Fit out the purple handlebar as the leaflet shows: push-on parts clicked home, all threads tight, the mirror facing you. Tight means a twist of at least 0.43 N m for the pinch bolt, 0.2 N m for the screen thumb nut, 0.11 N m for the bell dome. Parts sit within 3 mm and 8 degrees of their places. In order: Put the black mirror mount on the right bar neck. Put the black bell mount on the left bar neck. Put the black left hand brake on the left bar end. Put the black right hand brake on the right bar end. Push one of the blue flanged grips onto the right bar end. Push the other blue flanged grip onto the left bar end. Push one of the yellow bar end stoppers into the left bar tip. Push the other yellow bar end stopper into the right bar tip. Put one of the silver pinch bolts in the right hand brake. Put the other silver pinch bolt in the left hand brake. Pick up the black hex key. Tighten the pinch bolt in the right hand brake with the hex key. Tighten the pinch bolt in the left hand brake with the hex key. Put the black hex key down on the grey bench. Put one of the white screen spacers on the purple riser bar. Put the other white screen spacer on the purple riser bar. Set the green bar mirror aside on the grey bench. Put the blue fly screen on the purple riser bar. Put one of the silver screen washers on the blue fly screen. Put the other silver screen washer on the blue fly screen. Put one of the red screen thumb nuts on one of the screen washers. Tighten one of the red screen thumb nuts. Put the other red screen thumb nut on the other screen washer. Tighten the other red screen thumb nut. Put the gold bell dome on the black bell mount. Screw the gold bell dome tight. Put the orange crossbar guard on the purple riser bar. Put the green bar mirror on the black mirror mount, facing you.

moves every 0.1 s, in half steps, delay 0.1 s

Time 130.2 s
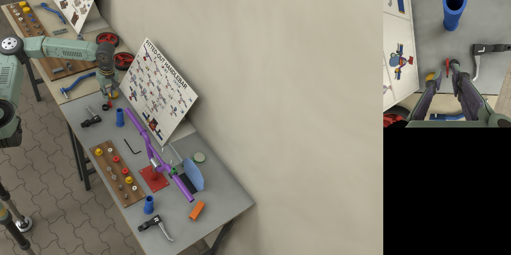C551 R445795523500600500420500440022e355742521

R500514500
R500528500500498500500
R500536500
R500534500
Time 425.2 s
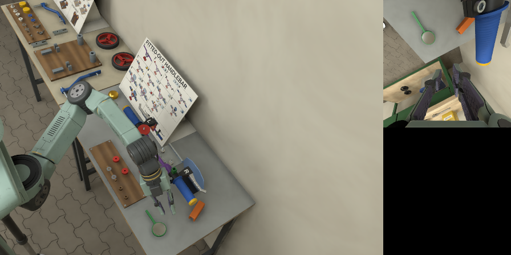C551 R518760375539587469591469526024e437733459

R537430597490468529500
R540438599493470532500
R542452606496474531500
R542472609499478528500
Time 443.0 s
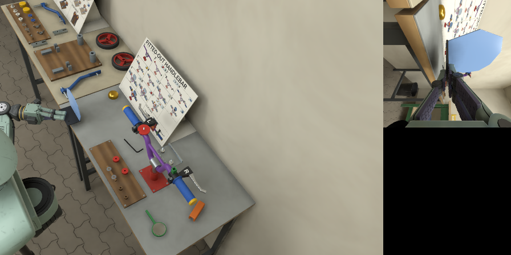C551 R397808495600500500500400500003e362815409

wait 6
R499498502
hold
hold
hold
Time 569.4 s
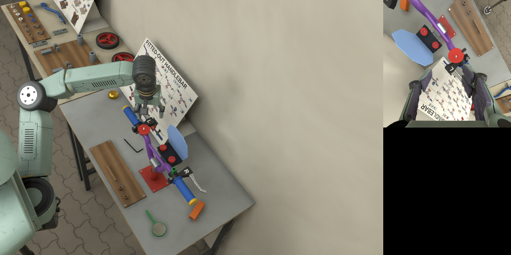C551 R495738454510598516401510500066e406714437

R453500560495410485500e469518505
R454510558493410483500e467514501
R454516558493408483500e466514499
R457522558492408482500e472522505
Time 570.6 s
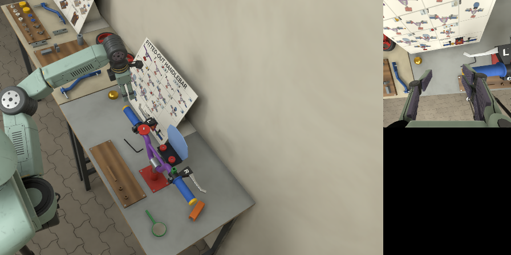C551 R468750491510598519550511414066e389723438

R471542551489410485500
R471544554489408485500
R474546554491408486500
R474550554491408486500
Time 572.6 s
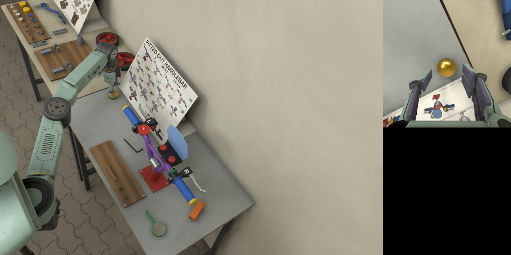C551 R447802540504600508491492599066e413748450

hold
hold
hold
R500510500
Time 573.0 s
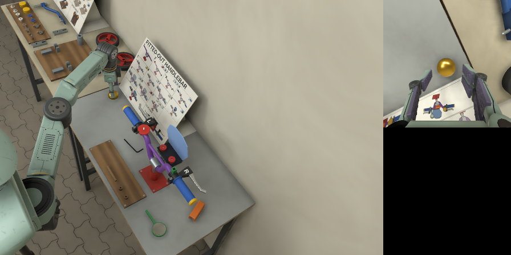C551 R447803540504600508491492599066e413748450

R499522502
R500528503
R500528503500502500500
R502522501
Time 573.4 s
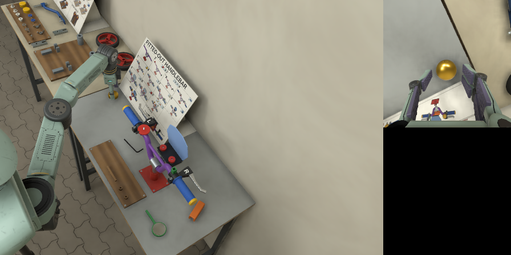C551 R447807540504600508491492599066e413750451

R499516502
hold
R500502500
hold
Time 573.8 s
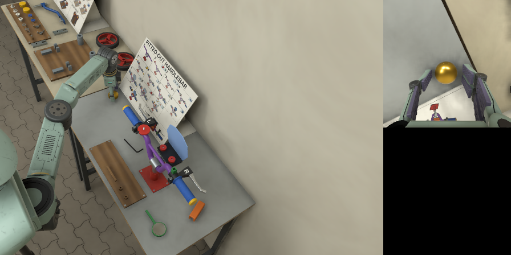C551 R447810541504600508492492599066e413752451

hold
R500500500500500500460
R500500500500500500460
R500500500500500500460
R500500500500500500460
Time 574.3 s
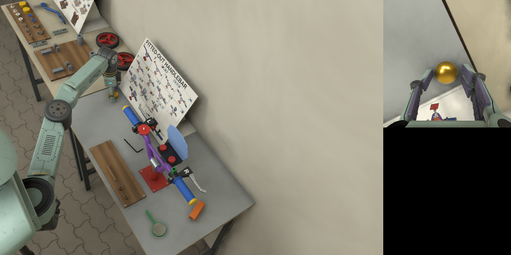C551 R447810541504600508492492599060e413752451

R500500500500500500460
R500500500499500502490
R500500500499500502490
R500500500500500500490
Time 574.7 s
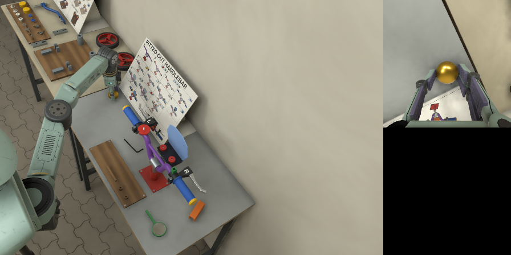C551 R447810541504600508492492599049e413752451

R500500500
hold
hold
hold
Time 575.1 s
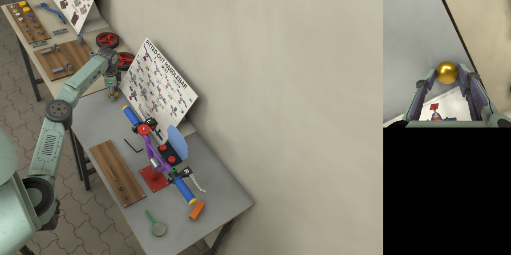C551 R447810541504600508492492599048e413752451

hold
R503472497
R506442490498502499500
R522418469496506499500
R538414448494510500500
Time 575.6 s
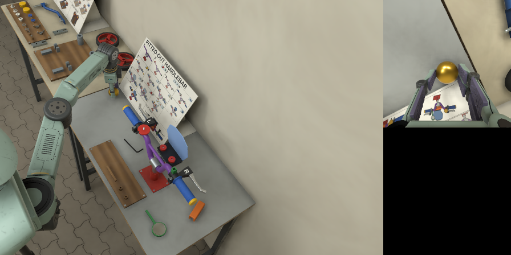C551 R448802539504600507493493599048e413749451

R548410436492514501500
R548410430490516499500
R549414429491516498500
R551416427493516499500
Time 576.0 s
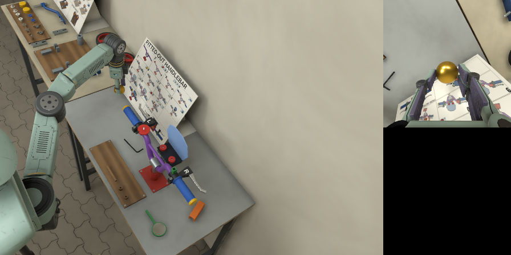C551 R457785527504600503502497600048e410738448

R553416424493516499500
R553422422494518498500
R554428417497518497500
R555432410497518497500e493468486
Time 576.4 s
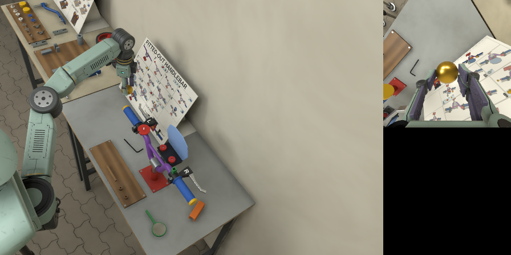C551 R469766509506600498515501599048e408728445

R555442404498518499500
R553454400501518498500
R552458396504518498500
R544462392504516498500
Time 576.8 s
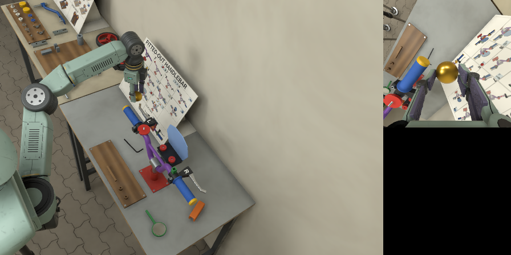C551 R480754489506600499528499596048e406721441

R537466389504516498500e486482488
R533470387506516500500e490498496
R527474388506514500500e493494496
R522480394503510500500e498496499
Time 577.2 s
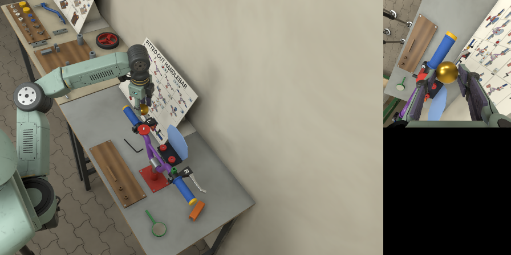C551 R488747465507600504539494592048e402717438

R515494420501506498500e505514510
R510510455e505522512
R506514478
R502506489
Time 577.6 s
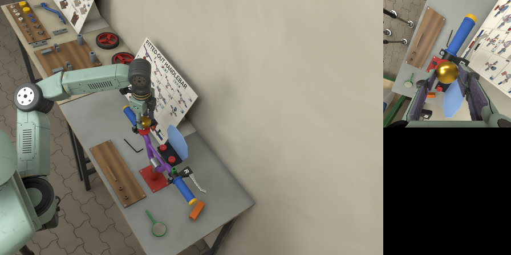C551 R491747451507600505542492590048e402718439

hold
R501502498
hold
R500500500
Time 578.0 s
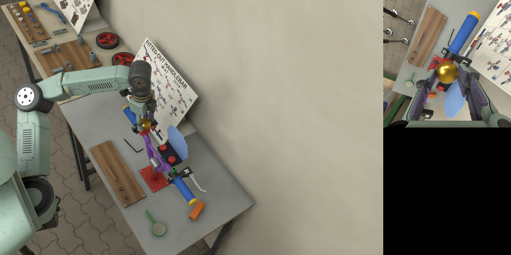C551 R491748450507600505542492590048e402719439

hold
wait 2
R500504500500500503500
R500508500
R500512500
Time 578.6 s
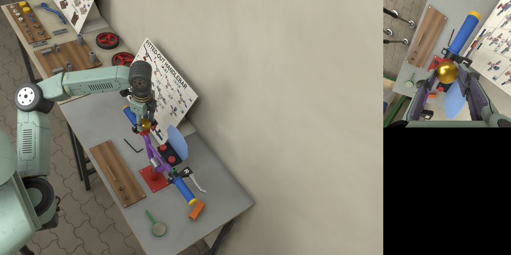C551 R491748450506600505542493590048e402719439

R500512500
R500510500
R500508500
R500506500
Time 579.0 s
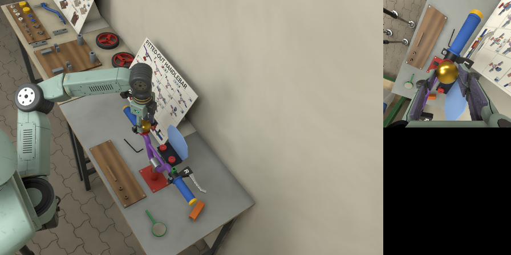C551 R491750450506600505542493590048e402719440

R500506500
R500506500
R500506500
R500504500
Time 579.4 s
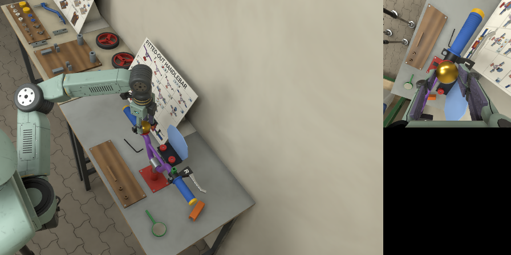C551 R491752450506600505542493590048e402720440

hold
hold
R500502500
R500504500
R500506500
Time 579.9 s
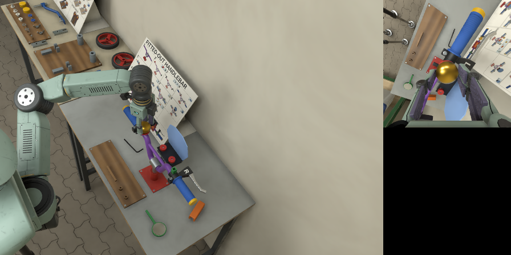C551 R491752450506600505542493590048e402720440

R500506500
hold
hold
R502502501503548503507
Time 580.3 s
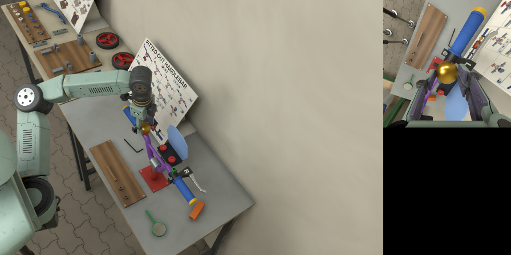C551 R491753449506600505542493590048e401721440

R500502503507596504500
R502502504509616505500
R502500504510616504500e508524512
R502500504510616504500e502514507
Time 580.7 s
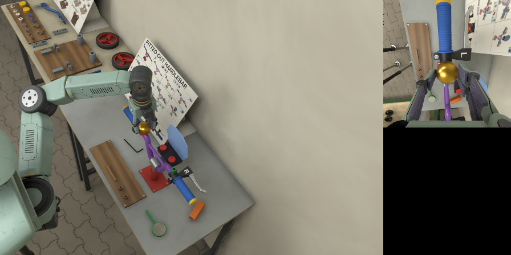C551 R491753449506600504589493545049e403725443

R503500503510616504500e502510504
R503500503509618505500e500502500
R503502503509618505500e500500500
R503502503509618505500e498496499
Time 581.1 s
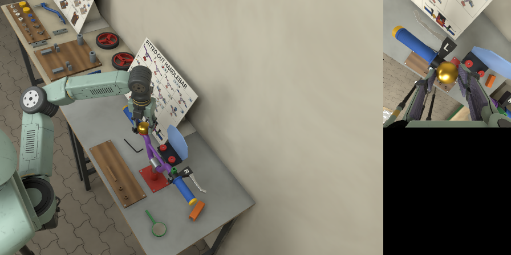C551 R491753450507600505592496462049e404728444

R503502503509618505500e500500500
R503500503510616504500e498498499
R503500503510616504500e500500500
R502500501512616505500e498496499
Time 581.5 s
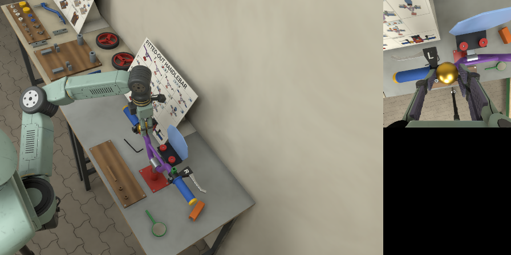C551 R491753450508600504531502405049e403728444

R502502501510616506500
R502502501510620506500e500498500
R502502501509618505500e498498499
R502500501510618504500e495492496
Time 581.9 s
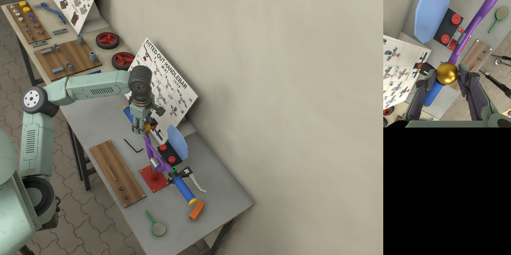C551 R491753450507600504458507409049e404728444

R502500504510616504500e500502500
R502500504510618504500e497494497
R502500504510614504500e500500500
R503500503510614504500e497494497
